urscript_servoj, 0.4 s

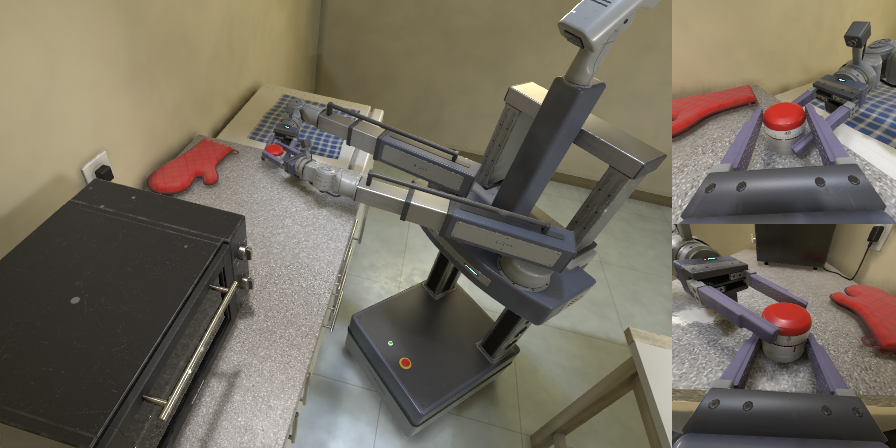R joints 62 89 106 72 -105 85, 492 -542 928, 70 66 -29, 69 -73 0, 61. L joints -51 95 122 72 -28 106, 493 -538 964, 22 -96 -14, -97 -22 0, 61. Torso joints 508. Camera 965 468 1722, -44 -57 -69, -85 52 11
servoj([1.0867, 0.089, 0.106, 1.2627, -1.8303, 1.4877]) # right
rq_move(61) # right
servoj([-0.8850, 0.095, 0.122, 1.2615, -0.4805, 1.8524]) # left
rq_move(61) # left
set_torso([0.508])

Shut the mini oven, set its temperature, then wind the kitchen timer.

servoj([1.0868, 0.090, 0.107, 1.2652, -1.8357, 1.4871]) # right
rq_move(85) # right
servoj([-0.7689, 0.131, 0.158, 1.4046, -1.0250, 1.6628]) # left
rq_move(85) # left
